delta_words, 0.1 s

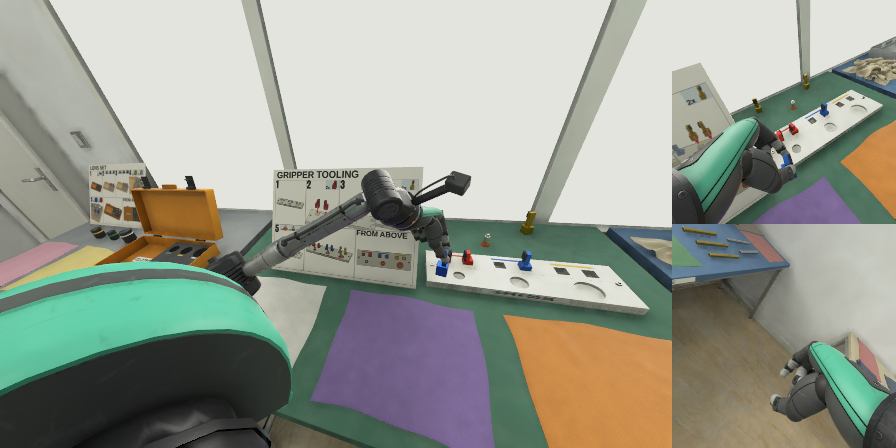R 527 304 -461, 0 100 -1, 99 0 -12, 17, tips 15 25 124, 15 69 126, 6 43 74, -10 41 66, -22 39 60. L 188 324 361, 38 90 -22, -48 -1 -88, 4, tips 16 -33 124, 16 -58 125, 7 -45 63, -11 -43 56, -22 -42 51. Base. Head 49 26. Camera 1281, -7 53 85, 99 12 0

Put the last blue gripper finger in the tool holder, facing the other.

R right 0 tipaway 0 open 1t500500500i500500500m500500500r500500500l500500500 L right 40 down 3 away 2 ccw 4 close 4t501485495i503517493m500500500r500501500l501501501 B500500500 E499500
